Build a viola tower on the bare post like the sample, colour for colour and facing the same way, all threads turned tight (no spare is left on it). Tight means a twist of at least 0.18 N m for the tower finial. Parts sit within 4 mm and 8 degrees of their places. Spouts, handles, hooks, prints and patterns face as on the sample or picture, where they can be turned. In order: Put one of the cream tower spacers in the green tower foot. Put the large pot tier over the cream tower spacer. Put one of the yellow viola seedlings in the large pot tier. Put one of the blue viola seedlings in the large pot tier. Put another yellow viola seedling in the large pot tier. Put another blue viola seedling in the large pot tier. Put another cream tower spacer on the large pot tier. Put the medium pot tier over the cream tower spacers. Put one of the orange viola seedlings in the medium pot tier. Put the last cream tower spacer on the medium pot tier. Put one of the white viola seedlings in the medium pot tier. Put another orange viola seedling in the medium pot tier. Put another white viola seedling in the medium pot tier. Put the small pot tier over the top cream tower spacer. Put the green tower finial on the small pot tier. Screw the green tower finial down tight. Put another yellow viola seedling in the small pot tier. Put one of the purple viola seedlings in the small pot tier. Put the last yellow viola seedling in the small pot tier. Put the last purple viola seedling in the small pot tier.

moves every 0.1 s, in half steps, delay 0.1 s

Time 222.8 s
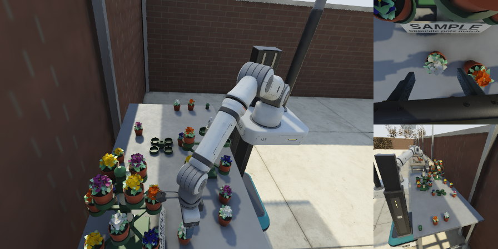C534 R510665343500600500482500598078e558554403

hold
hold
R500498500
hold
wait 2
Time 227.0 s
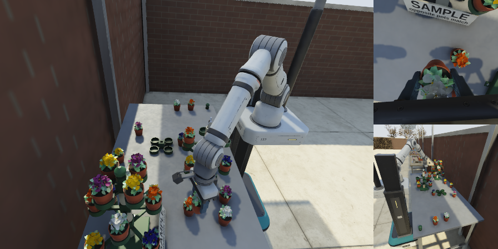C534 R521649355499600499460500592054e567532412

R541414541501482499500
R533430533501486499500
R525448523500490500500
R513472512
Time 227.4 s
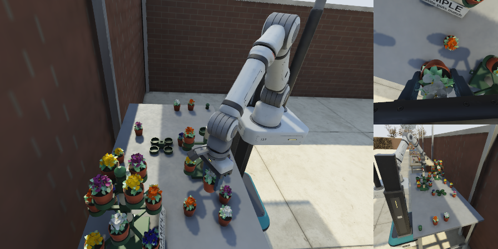C534 R529631363500600499448500585054e576518423

R506490505
hold
hold
hold
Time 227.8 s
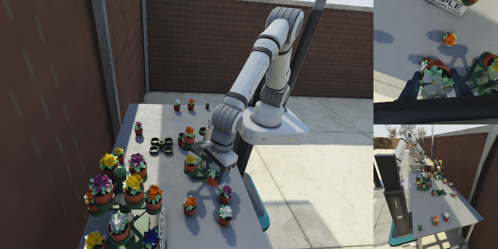C534 R531628365499600499446500584054e578516425

B497500500
B488500500
B476500500
R500496506500500500500 B464500500
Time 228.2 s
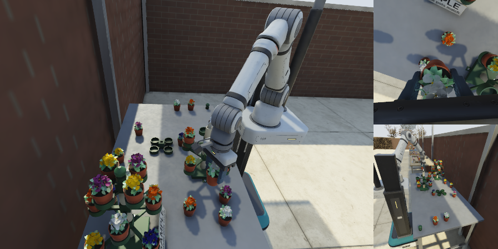C534 R531628369500600500446500584054e577516430

B455500500
B449500501
B448500501
B450500501
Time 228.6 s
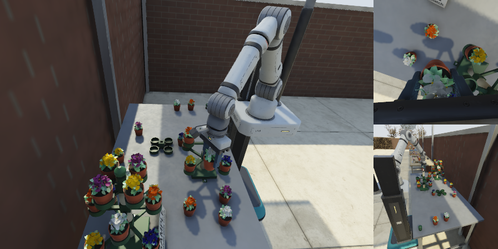C534 R529628386500600500446500584054e576516443

B455500501
B464500501
B476500501
hold
